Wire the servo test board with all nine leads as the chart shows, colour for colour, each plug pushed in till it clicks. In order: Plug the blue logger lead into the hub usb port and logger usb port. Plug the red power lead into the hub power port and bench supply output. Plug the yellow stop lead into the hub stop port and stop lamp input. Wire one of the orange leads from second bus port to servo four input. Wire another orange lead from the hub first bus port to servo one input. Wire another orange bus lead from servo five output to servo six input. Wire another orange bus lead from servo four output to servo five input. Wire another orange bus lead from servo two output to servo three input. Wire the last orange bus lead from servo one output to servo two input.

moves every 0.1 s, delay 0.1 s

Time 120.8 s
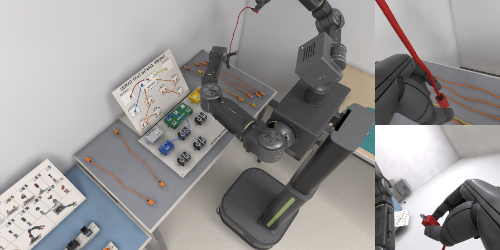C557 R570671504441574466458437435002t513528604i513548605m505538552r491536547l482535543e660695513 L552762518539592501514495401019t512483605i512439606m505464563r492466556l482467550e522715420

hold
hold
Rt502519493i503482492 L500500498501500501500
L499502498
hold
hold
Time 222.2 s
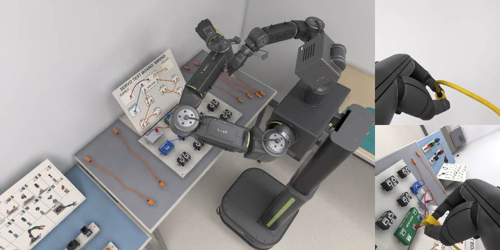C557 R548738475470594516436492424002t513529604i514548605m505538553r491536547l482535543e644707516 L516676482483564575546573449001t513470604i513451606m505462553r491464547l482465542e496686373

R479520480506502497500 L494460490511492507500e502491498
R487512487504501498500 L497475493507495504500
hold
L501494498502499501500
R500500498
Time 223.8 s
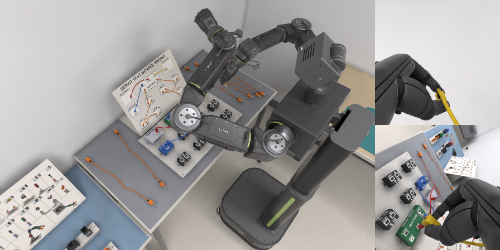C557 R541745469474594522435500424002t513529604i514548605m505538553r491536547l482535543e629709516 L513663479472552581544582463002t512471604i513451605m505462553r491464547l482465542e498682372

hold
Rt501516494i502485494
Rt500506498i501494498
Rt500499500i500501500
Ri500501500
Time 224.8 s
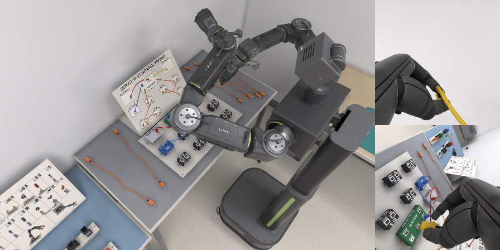C557 R541745469474594522434500424010t513523604i513554606m505538553r491536548l482535543e629709516 L513663479472552581544582463002t514471605i513451605m505462553r491464547l482465542e498682372

Rm500499506r500498505l500499503
Rm500500505r500499504
Rm500500505r500500503l500500501
Rr500500502l500500501
R501499499m500500502r500500502
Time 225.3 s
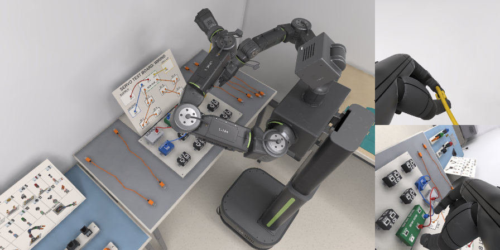C557 R541745469474594522434500424022t513516604i513563606m505536561r492534553l482533547e629709516 L513663479472552581544582463002t514471605i513451605m505462553r491464547l482465542e498682372

R502498500500501500500l501500501
R504494502498503500500l501500501
R506490506496507499500l500500501
R509486511493511498500l500500501
R509483515490515498500l500500501 Lt501480492
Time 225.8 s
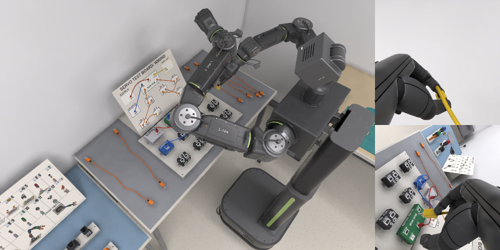C557 R542743470476595521431498427022t513516604i513564606m505536562r492534555l482533549e631708516 L513663479472552581544582463002t514471605i513451605m505462553r491464547l482465542e498682372

R506486518488518498500
R501491519487520497500
R497497518487521497500
R494500517487521497500
R493502517487521497500
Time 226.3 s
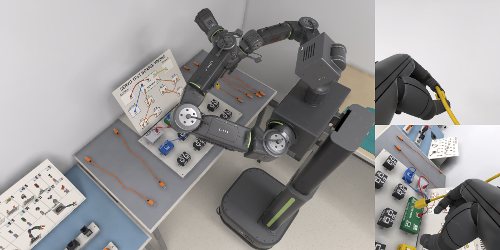C557 R543739477483598510415490448022t513516604i513564606m505536562r492534555l482533549e637707516 L513663479472552581544582463002t513471604i513451605m505462553r491464547l482465542e498682372

R493502517487520497500
R493502517487520498500
R493502517487520498500
R492503517487521498500
R492503517486521497500
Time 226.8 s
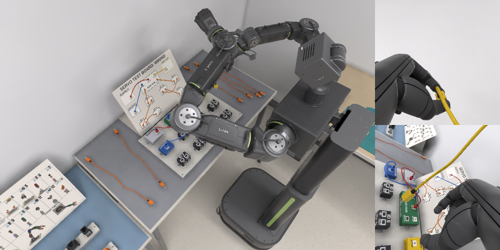C557 R540740484488599495404487477022t513516604i513564606m505536562r492534555l482533549e638709516 L513663479472552581544582463002t513471604i513451605m505462553r491464547l482465542e498682372

R492503517486521497500
R493503517487521498500e500500500
R493504515487520498500
R493504513487520498500
R493506507487520497500
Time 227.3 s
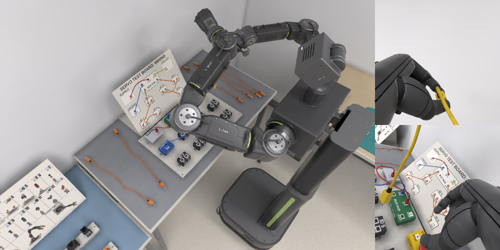C557 R537742491488597479401489508022t513516604i513564606m505536562r492534555l482533549e638710516 L513663479472552581544582463002t513471604i513451605m505462553r491464547l482465542e498682372

R493509501487521497500
R493511496487520497500
R493511493488519498500 Lt504480492
R494509493490516498500
R496507494493512499500
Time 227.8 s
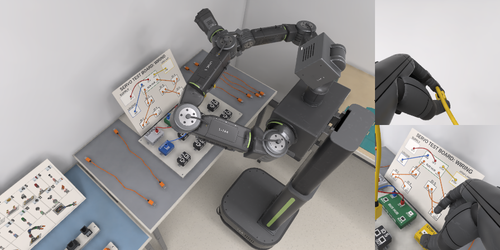C557 R534746491484593466407497536022t513516604i513564606m505536562r492534555l482533549e636712516 L513663479472552581544582463002t513471604i513451605m505462553r491464547l482465542e498682372

R498504496496507499500
hold
R500500499499501500500
hold
hold
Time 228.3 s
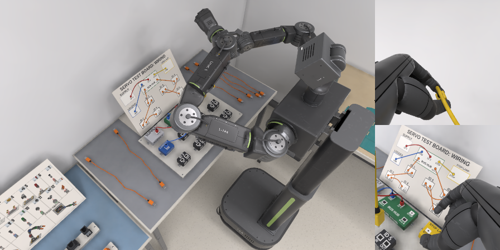C557 R533747490482591462410500544022t513516604i513564606m505536562r492534555l482533549e635714516 L513663479472552581544582463002t514471605i513451605m505462553r491464547l482465542e498682372

hold
hold
hold
hold
hold
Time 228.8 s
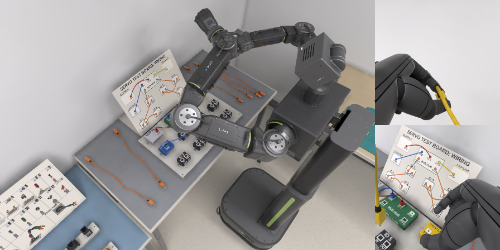C557 R533747490482591462410500544022t513516604i513564606m505536562r492534555l482533549e635714516 L513663479472552581544582463002t514471605i513451605m505462553r491464547l482465542e498682372

hold
hold
hold
hold
hold
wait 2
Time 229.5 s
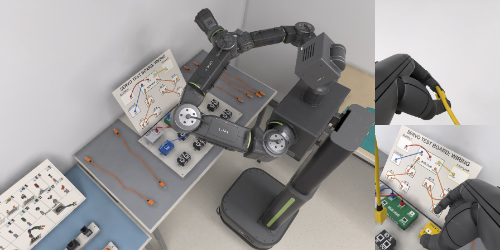C557 R533747490482591462410500544022t513516604i513564606m505536562r492534555l482533549e635714516 L513663479472552581544582463002t514471605i513451605m505462553r491464547l482465542e498682372

hold
hold
R500500493500500499500t500503500i500497500
R499501487500500497500t500509498i500490498m500500498r500500499
R498502477500500494500t500504499i500496499m499500500r500499500 Lt502480492
R496503469499499491500t500498500i500502500m500500501
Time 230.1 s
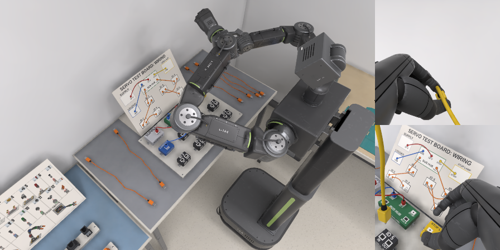C557 R532747488483591462410502544014t513521604i513557605m505536561r492534555l482533549e634714516 L513663479472552581544582463002t514471605i513451605m505462553r491464547l482465542e498682372

R494503465499499491500m500500501r500500501
R492502466499499493500
R492501471
R492500476e480497496
R494500482
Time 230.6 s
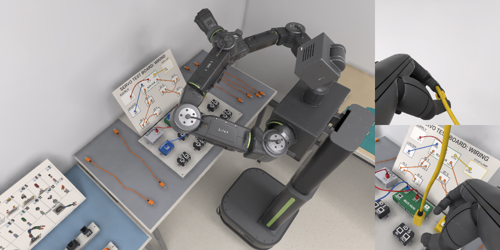C557 R530749476492592461410511543019t513517604i513561605m505536562r492534556l482533549e624713514 L513663479472552581544582463002t514471605i513451605m505462553r491464547l482465542e498682372

R496499487
hold
hold
hold
hold
hold
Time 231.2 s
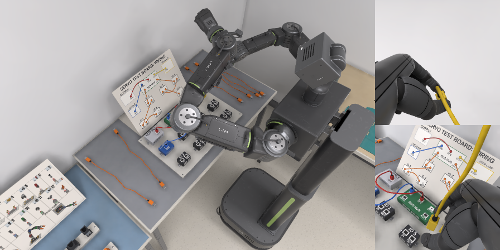C557 R528749472492592461410511543019t513517604i513561605m505536562r492534556l482533549e620712514 L513663479472552581544582463002t514471605i513451605m505462553r491464547l482465542e498682372

Rt500502500i500498500
Rt500505500i500496500
hold
Ri500496500
Rt500503500i500496500
Rt500503500i500496500
Rt500503500i500496500
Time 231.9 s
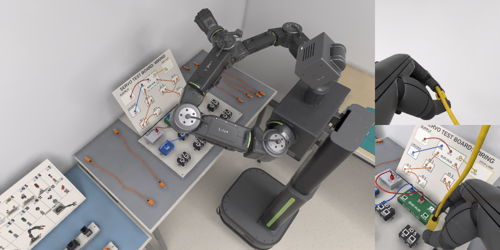C557 R528749472492592461410511543012t513522604i513556605m505536562r492534556l482533549e620712514 L513663479472552581544582463002t514471605i513451605m505462553r491464547l482465542e498682372

Rt500503500i500495500
Rt500503500i500495500
Rt500503500i500495500
Rt499503500i500495500
Rt500502500i501497499
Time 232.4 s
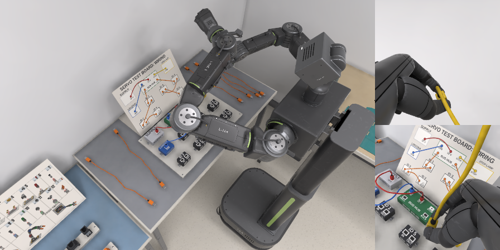C557 R528749472492592461410511543005t513526604i513550606m505536562r492534556l482533549e620712514 L513663479472552581544582463002t514471605i513451605m505462553r491464547l482465542e498682372

Rt501509497i502490496m500500498r500500498l501500499
Rt502517494i503484493m500500497l501500498
Rt502519493i503483492r500500497
Rt502519493i503482492m500500497l500500498
Rr500500498l500500498
